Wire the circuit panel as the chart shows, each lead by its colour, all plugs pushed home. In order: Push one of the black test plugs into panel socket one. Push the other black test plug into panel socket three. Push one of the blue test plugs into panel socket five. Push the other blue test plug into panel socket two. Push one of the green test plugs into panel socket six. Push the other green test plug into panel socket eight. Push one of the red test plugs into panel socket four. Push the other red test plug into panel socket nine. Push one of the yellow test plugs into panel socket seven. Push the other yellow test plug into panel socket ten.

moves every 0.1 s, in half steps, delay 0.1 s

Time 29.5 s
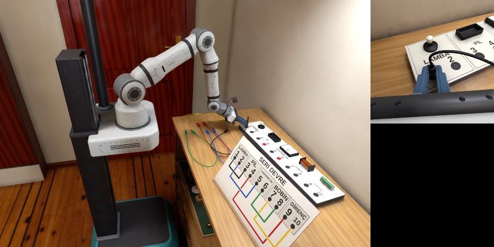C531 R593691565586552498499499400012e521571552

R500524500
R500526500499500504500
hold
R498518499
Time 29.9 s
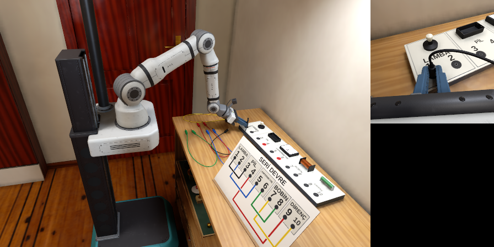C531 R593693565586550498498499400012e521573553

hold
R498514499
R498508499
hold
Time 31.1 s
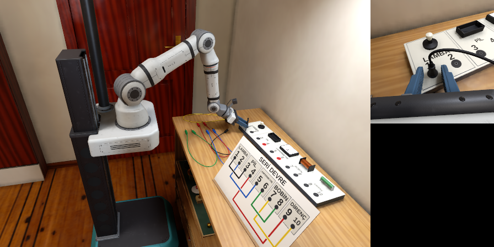C531 R593693565585552498498499400032e521573552

hold
hold
R492476499
R488452498502502501500
R496438492513514506500
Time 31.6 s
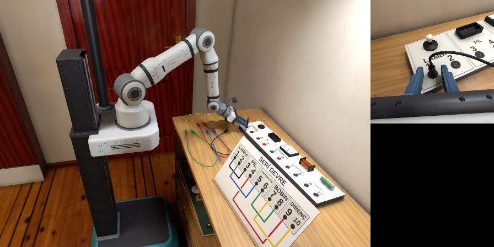C531 R592690564585552498498499400032e520571552

R510438489525528512500
R514444490532536517500
R509450490536536520500
R492458491537534522500
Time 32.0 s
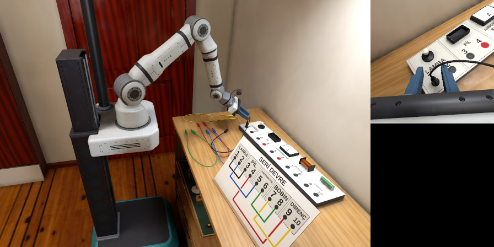C531 R593677563578562492477517404032e514558548

R475468492539532523500
R461480496538530525500
R456488498539530527500
R456494498539530527500
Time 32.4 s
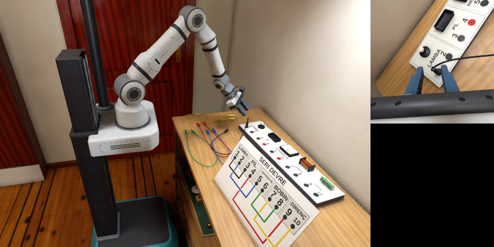C531 R587671561563577495450536421032e509547541

R457498497540528526500
R457500497538528525500
R456500494538530525500
R458500493541530524500
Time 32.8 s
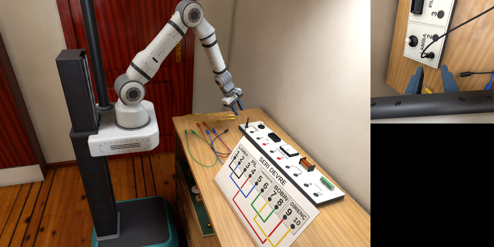C531 R578670561547588507427543447032e505541535

R459502489539532521500
R461502485539532521500
R461502485539532521500
R461504485538534521500
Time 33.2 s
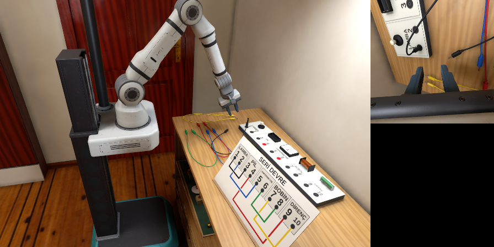C531 R569670558536590524411541480032e504537528

R463510486538536521500
R470520490538536521500
R475528492536536520500
R479534493536536518500
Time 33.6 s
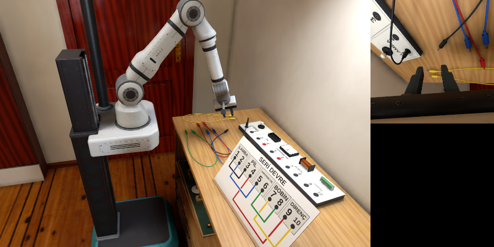C531 R562673555531586540405527515032e506537522

R485538495537538516500
R490546497535538515500
R494552498531536514500
R494552498519524512500
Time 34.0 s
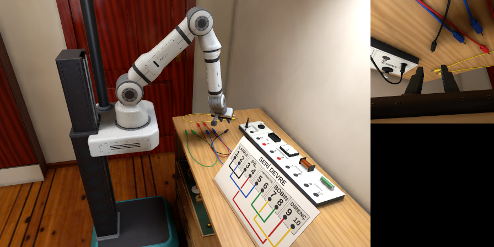C531 R559683554534578553412507546032e515545519

R497544497506508508500
R498524499
hold
hold
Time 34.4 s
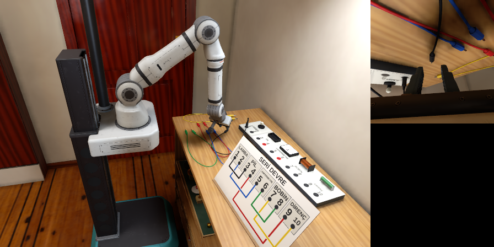C531 R559690554534577555415500553032e522554519

R500500500
R501502503500502500500
R505512510500506500500
R510522520500510500500
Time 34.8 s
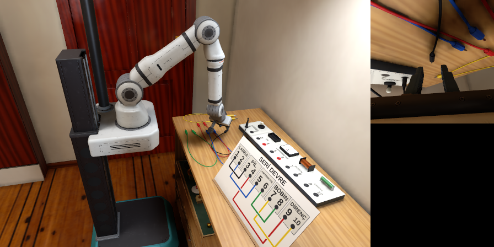C531 R559691554534577554416500554032e522554519

R517532526500512500500
R517538526500514500500
R514534521500510500500
R510528516
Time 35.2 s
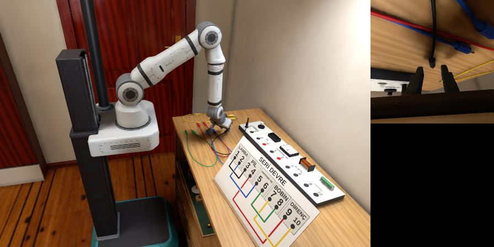C531 R562698560539577551421500561032e525560525

R508520509
R503514503
R501512503
R502510501
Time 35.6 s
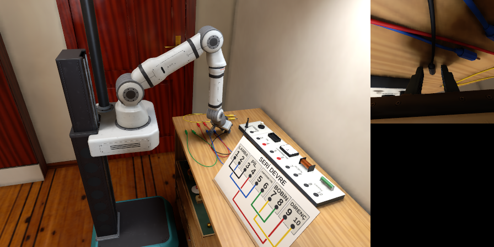C531 R563702562539577551421500561032e527565528

hold
hold
R500504500500502500468
hold
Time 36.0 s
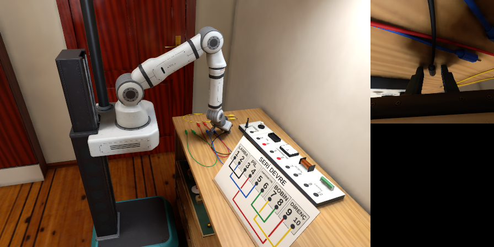C531 R564703562540576551421500562032e528566528

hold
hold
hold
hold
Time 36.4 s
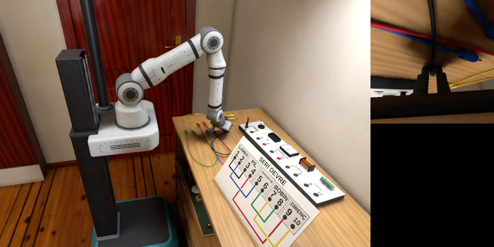C531 R564703562540576550422500562012e528566528

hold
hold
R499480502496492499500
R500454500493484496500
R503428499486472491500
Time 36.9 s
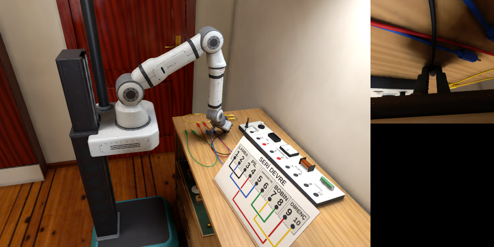C531 R564701562539577551420501561012e527564528

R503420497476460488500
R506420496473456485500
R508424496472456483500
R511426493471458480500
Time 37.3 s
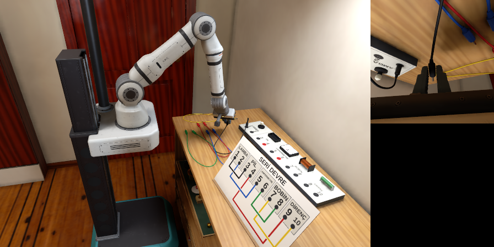C531 R564685561533581548408516536013e517549525

R516430490469462478500
R525436487468464477500
R536446480464466476500
R550462476464468476500
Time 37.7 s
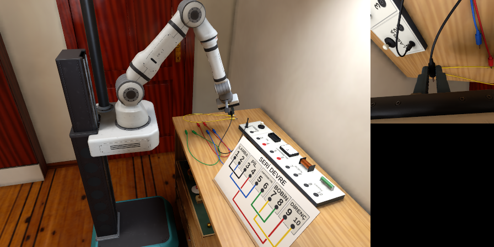C531 R568670559534585539407536502012e506538524

R561480474462468475500
R569492476461470477500
R570496479459470476500
R571498481459470476500
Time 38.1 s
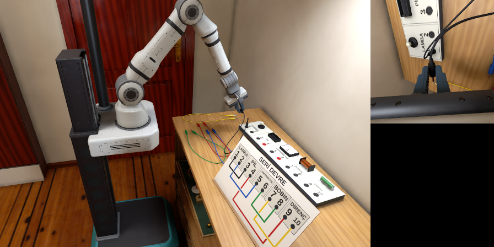C531 R581665554543587524419549468012e505537524

R573498482460472474500
R573498482460472474500
R573498482460472474500
R573498477460474474500
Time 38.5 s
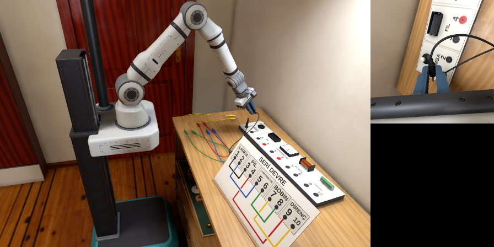C531 R596664550555583509439547437012e510542527

R567500469460474474500
R540502454459472476500
R508508444458472480500
R472522451460468487500
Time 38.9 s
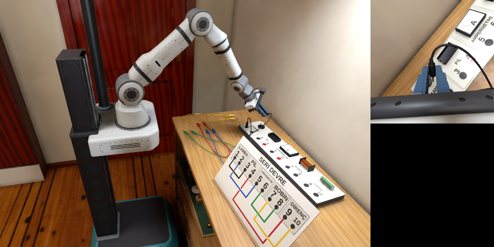C531 R610665543569572498463534414012e515548527

R450538467460464493500
R461562483464464495500
R485580495470466495500
R504574501484478499500
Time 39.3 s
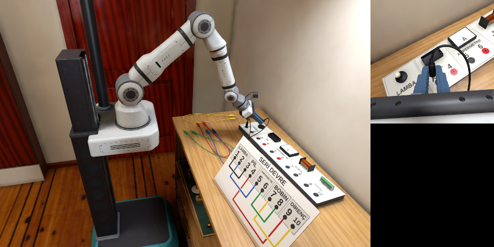C531 R603673536576565497489509401012e518551526

R508550502494492500500
R504524501
hold
hold
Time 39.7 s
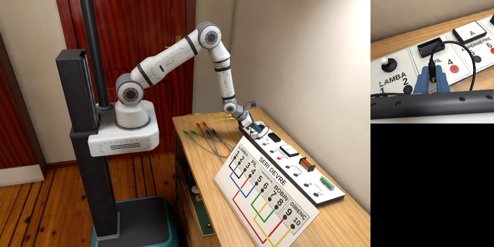C531 R604685536576564500499500400012e525560527

hold
hold
R497474501506502500500
R497448503515508500500
R489430507526518504500
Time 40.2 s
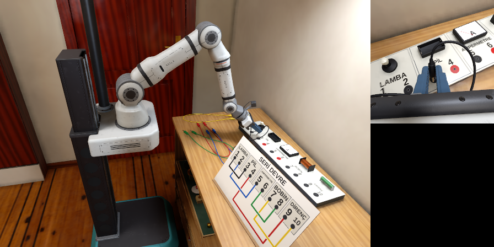C531 R604683536576565500499502400012e524559526

R481428513537526510500
R468436527541528515500
R453450542542526520500
R442470550541526524500
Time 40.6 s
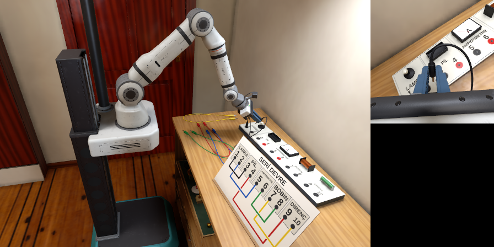C531 R599668539572569504481526405012e514546525

R435490552538526527500
R433498556534528530500
R433500558533528534500
R432500560531530533500
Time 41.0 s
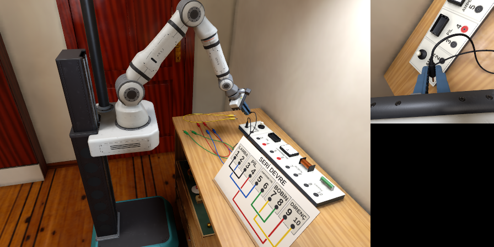C531 R586664550559580512455544422012e505538527

R433504558529530535500
R436518555524530537500
R445532547519532538500
R461550536515536538500
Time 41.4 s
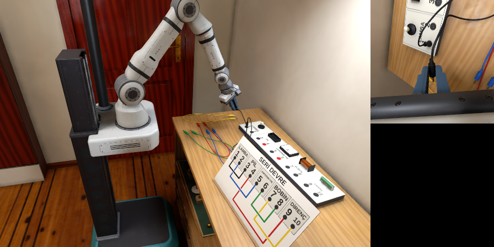C531 R571666563540590519428543445012e501536531

R473564525510538539500
R482570515509540539500
R489572509505540535500
R494576504504538533500
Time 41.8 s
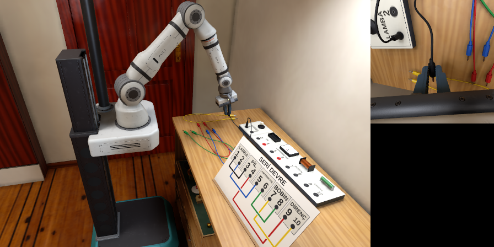C531 R564679569517597518407522472012e508544536

R497576503503536530500
R497564501500522521500
R497548501499508510500
R498532499
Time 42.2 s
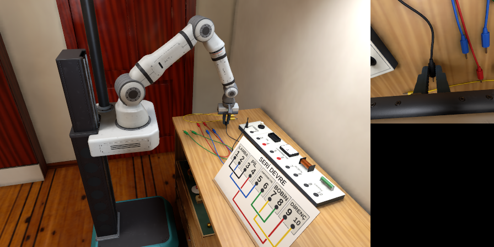C531 R563695569500599517400501496012e518557539

R498524499
R500518500
R500512500500500500516
hold
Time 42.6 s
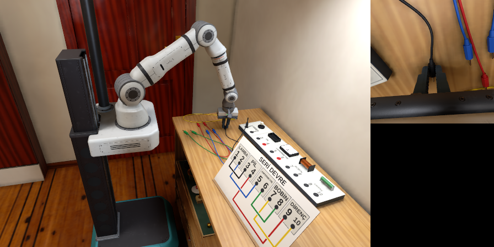C531 R562701569499599517400500497012e521562540

R500500500
R500500500
hold
hold
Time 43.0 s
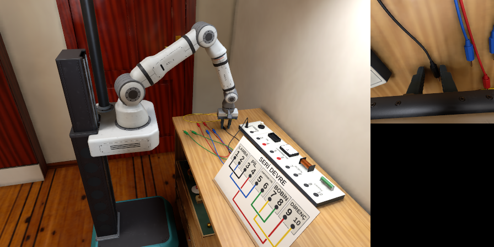C531 R563702569499599517400500497028e522563540

hold
hold
hold
R500500500504498499500
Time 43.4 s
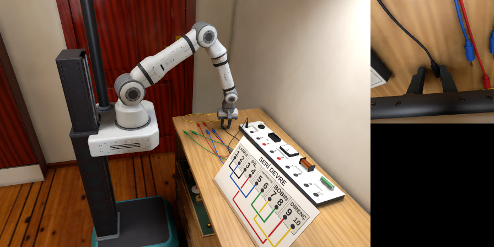C531 R563702569499599517400500497028e522563540

R498498499508496501500
R498498499514496502500
R497498501518494502500
R497500501522492503500
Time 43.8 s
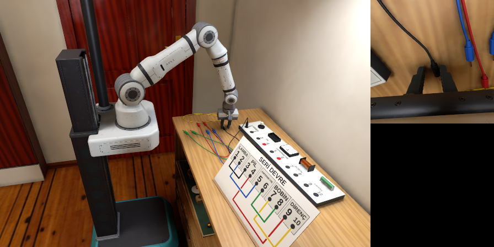C531 R562701569498597523400499495028e522563538

R497500501524492504500
R497498501524492504500
R497498501524492504500
R497498501525492502500
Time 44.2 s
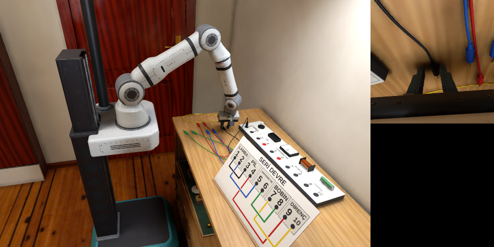C531 R562701570494592539401498489028e526564533

R497498501525492502500
R497498501526490504500
R497498501526492504500
R497498501524492504500
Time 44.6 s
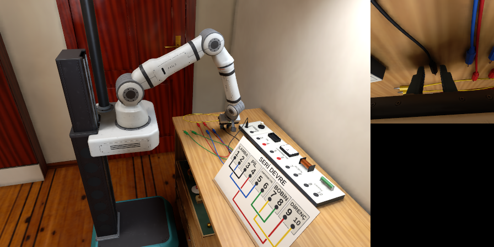C531 R561701570489583554402498482028e529568527

R497498501522492503500
R497498501518494502500
R498500499512496502500
R497504501506498500500
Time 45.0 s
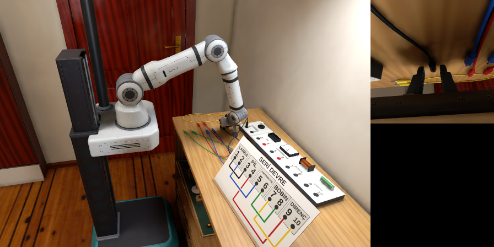C531 R561701570483573566403499476028e533573523

R497508501
R500510500
R501508498
hold
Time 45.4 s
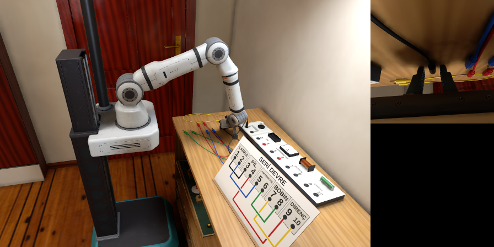C531 R561702570483571568403500475028e534576523

hold
R498502499499500502472
hold
hold
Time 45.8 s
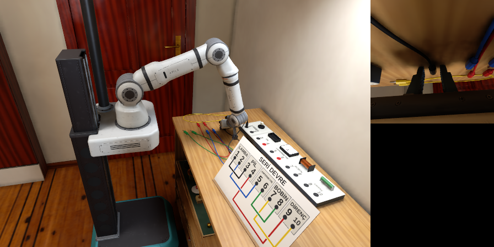C531 R561702570483571569403500475028e534576522

hold
hold
hold
hold
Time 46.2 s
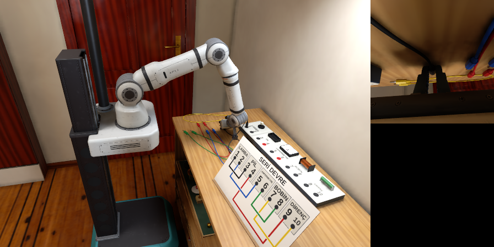C531 R561702570483571569403500475012e534576522

hold
R500490500
R500476500
R500468500
R498468499
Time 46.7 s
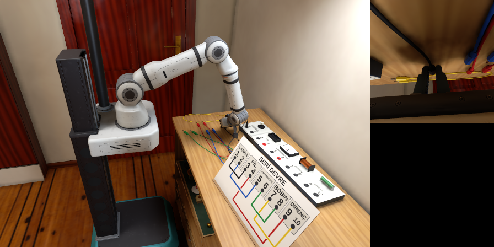C531 R561699570482571568403500475012e533574522

R500470500
R500472500
R500482500
hold
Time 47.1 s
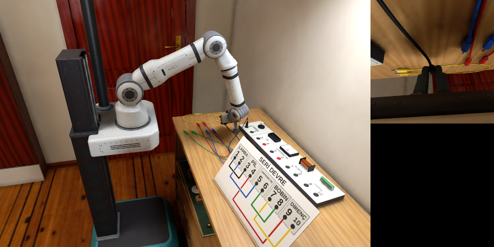C531 R561693570482571568403500475012e531569522

hold
R500476500498496493500
R500450500495492484500
R503434497486486472500
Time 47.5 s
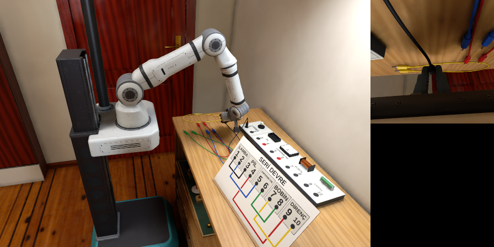C531 R561690570484572567404503474012e529566522

R506428496480478464500
R511426491477476459500
R517428487478478457500
R530436478476480457500
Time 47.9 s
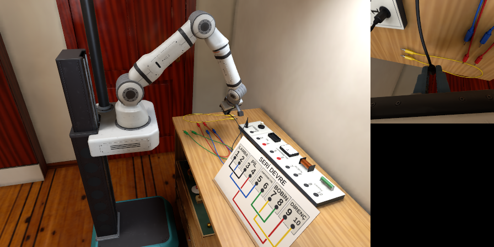C531 R563674569496584555413524458012e517549524

R546448469474482456500
R560468463474482458500
R574486459471482459500
R582496461471482459500
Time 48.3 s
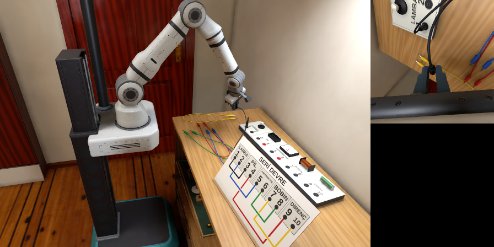C531 R574664562518590540431541440012e508539523

R583500466469482459500
R584500466469482460500
R586500467469482460500
R589502464469484460500
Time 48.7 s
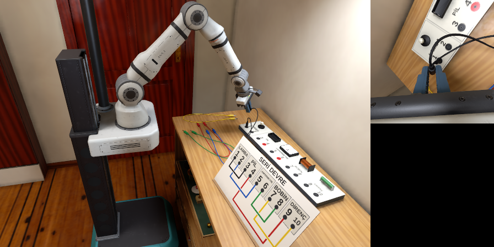C531 R593664555541588524454543422012e510541524

R585502458466484462500
R569502442463484465500
R544506430462484469500
R489522436461480477500
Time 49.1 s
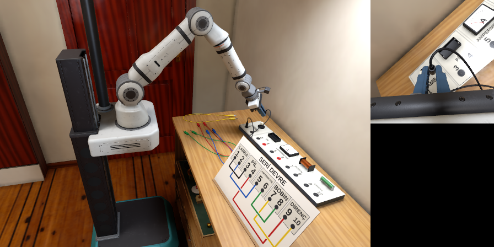C531 R609664544562578509475530408012e515546524

R448540454459478485500
R453566476461476490500
R482586492468478494500
R503578499482486498500
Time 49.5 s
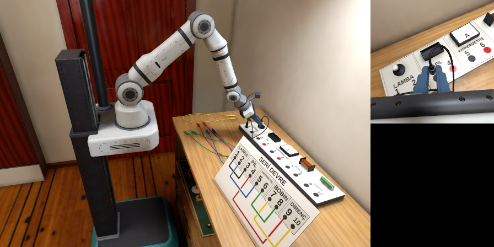C531 R602675536570571499495504400012e518550524

R506550500
R502522501
R500508500500500500500
hold
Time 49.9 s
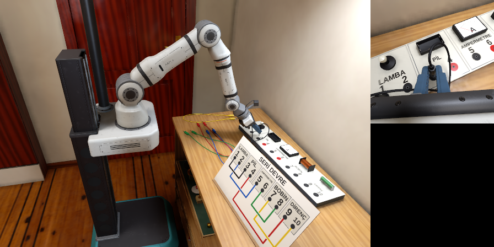C531 R603685536571571499499499400012e524559526

hold
R500498500
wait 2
R500498500
hold
R500498500
hold
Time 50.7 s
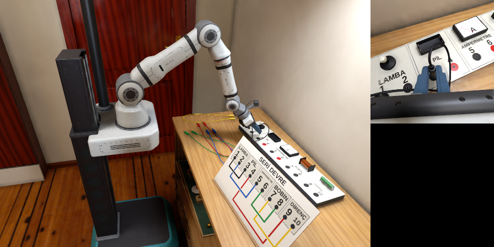C531 R603685536571571499499499400012e524559526

hold
R500508500
R500514500
R500516500
R498514499
